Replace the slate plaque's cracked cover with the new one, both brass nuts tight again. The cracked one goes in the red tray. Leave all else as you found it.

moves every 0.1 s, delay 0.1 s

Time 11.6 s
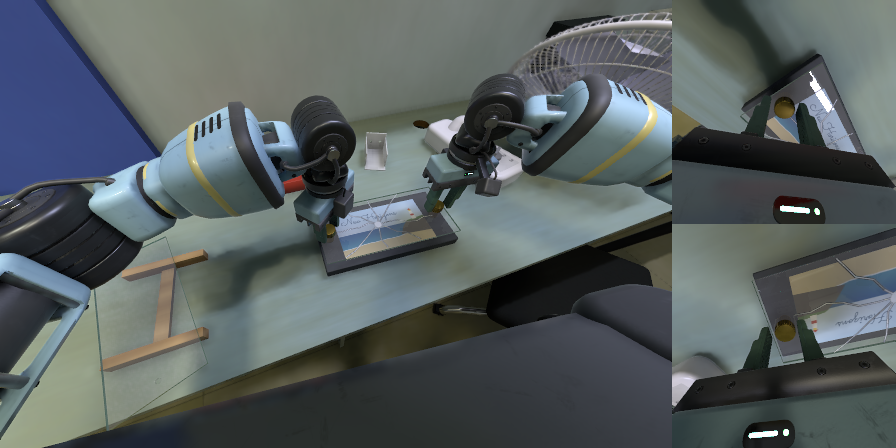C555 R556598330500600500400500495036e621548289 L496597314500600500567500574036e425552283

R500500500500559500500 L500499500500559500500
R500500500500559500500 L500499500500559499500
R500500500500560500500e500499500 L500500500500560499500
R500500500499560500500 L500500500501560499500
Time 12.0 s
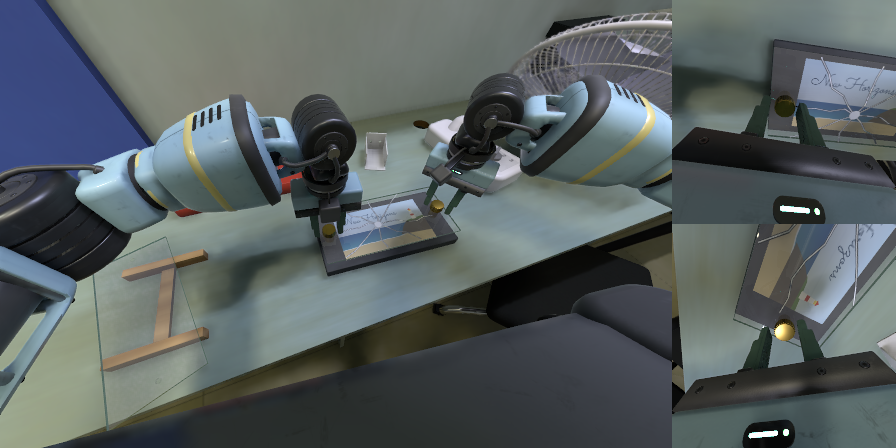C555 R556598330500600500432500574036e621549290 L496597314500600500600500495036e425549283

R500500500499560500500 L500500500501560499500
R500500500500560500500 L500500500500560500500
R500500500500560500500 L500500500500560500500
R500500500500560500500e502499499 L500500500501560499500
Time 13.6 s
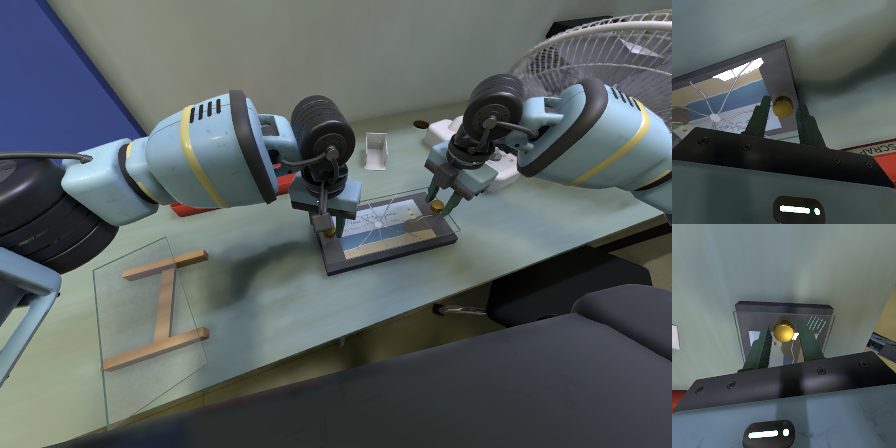C555 R556598330500600500544500410036e620551290 L496597314500600500406500533036e424545284

R500500500500507500500 L500500500500507500500
R500500500500478500500 L500500500500478500500
R500499500500456500500 L500500501500456501500
R500499500500445500500 L500500501500445501500
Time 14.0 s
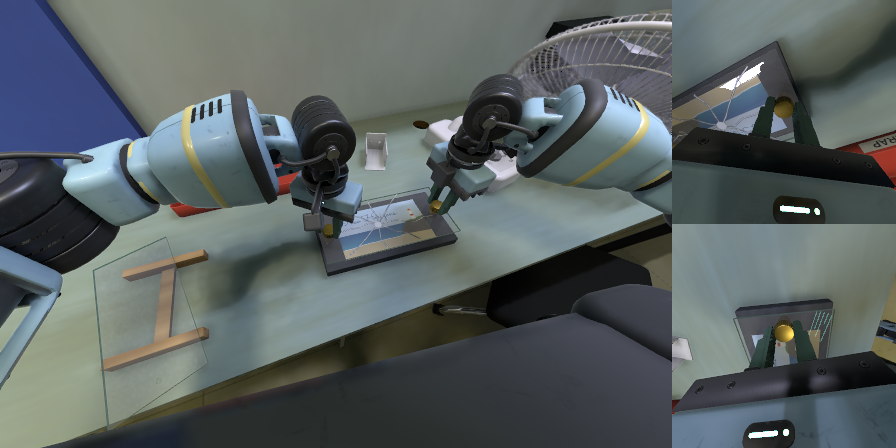C555 R556598330500600500546500411025e620552290 L496597314500600500405500530026e424545284

R500499499500441500492e501496500 L499500501500440501492e500498500
R500499499500441500500 L499500501500440500500
R500499499500441500500 L499500501499441501500
R500499500500442500500 L499500500499442501500
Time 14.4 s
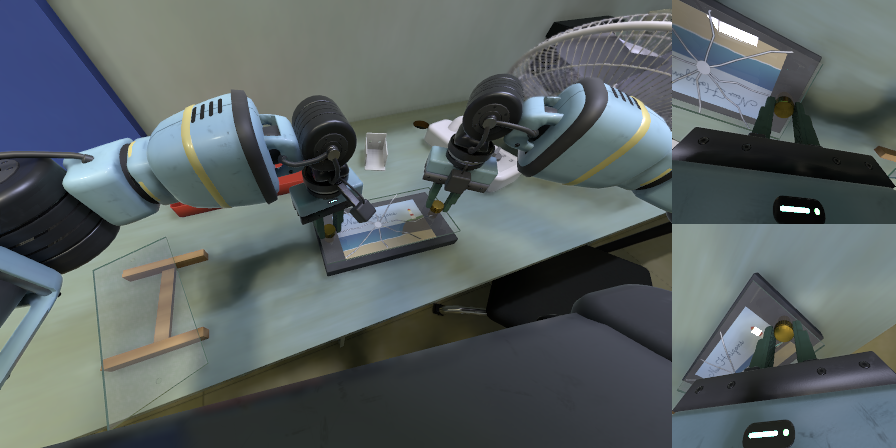C555 R556598330500600500599500489025e620551290 L496597314500600500422500437025e425546284

R501499500500443500500 L499500500500443501500
R501499500500443500500e501496500 L498500500500443501500
R501499500500443500500 L498500500499443501500
R501499500501443500500 L498500500499442501500
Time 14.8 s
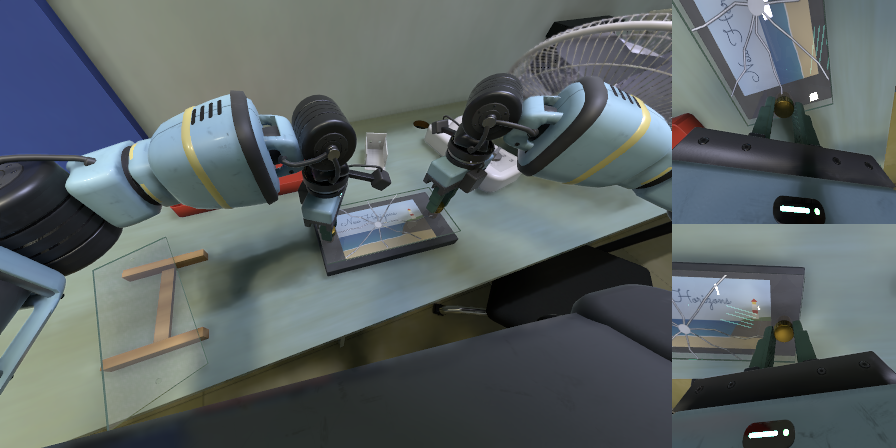C555 R555597330500600499574501568025e620550290 L496597314501600501495501400025e425546283

R501499500501442500500 L498500499499441501500
R502499500501441499500e500497500 L498500499499441501500
R502499500501441499500 L498500499498441501500
R502499501501443499500 L498500499498442501500
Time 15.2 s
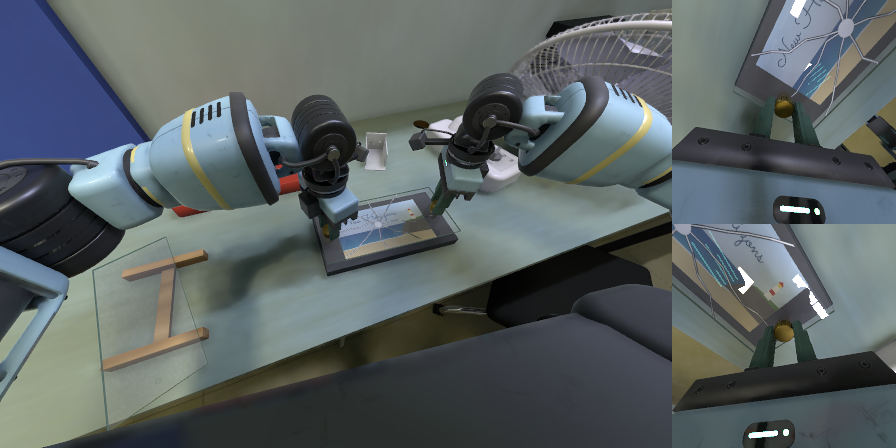C555 R555598330500600500496500600025e621550290 L496597315501600501573500432025e425548283

R502499501501442499500 L498500499498442501500
R502499501501441499500e502496499 L499500498499441501500
R502499501501441500500 L499500498499441501500
R501499501501442500500 L499500499499442501500
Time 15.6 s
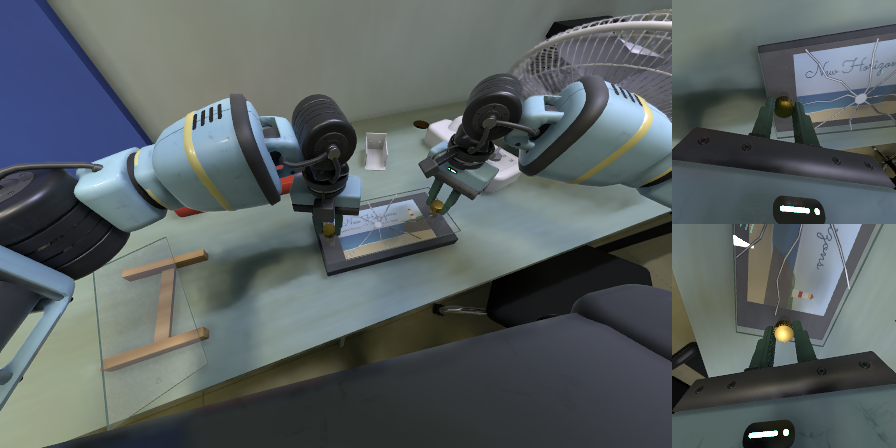C555 R556598330500600500421500561025e621549290 L496597315500600501599500513025e425549283

R501499501501443500500 L499500499499442501500
R501499501501443500500 L499500499499443501500
R501499501501447500500e500497500 L499500499499447501500
R501499502501455500500 L500500499499455500500
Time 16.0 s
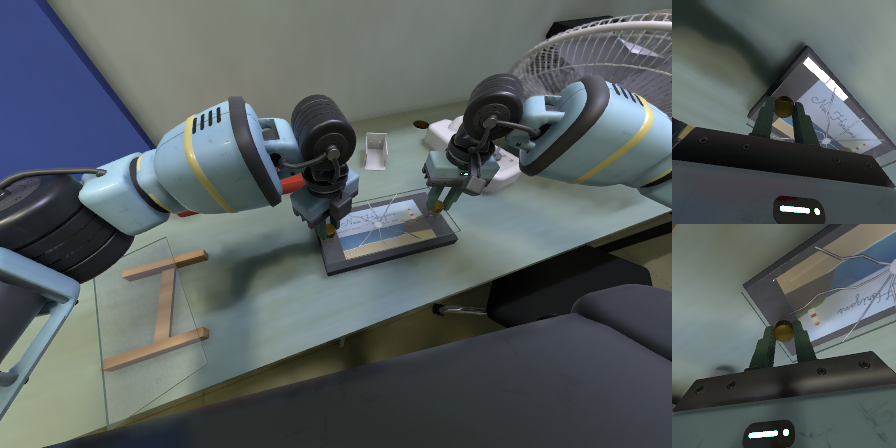C555 R556598330500600500402500483025e621549290 L496597315500600501557499582025e425551283

R501499502501468500500 L500500499499468500500
R500499501501484500500 L500500499499484500500
hold
hold
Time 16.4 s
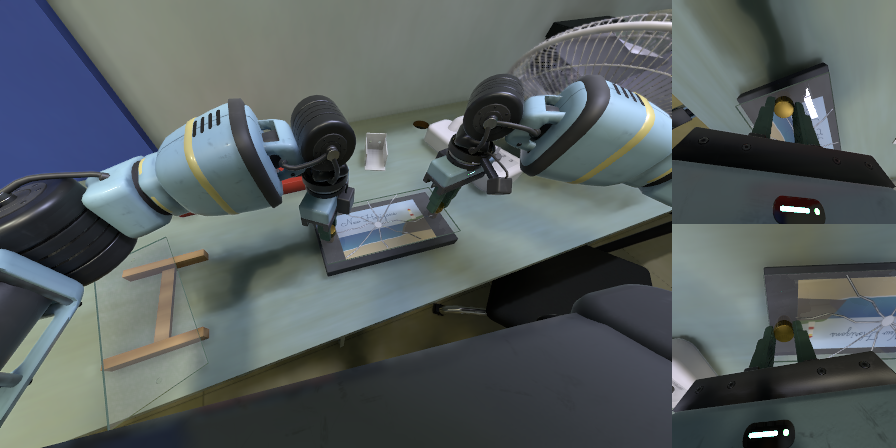C555 R556598330500600500411500455025e621549290 L496597314500600501531499595025e425552283

R500499501500515500511 L500500500499515500511
R500499501500532500500 L500500500499532500500
R500500501500545500500e499498501 L500500500500545500500
R500501500500553500500 L500500500500553500500
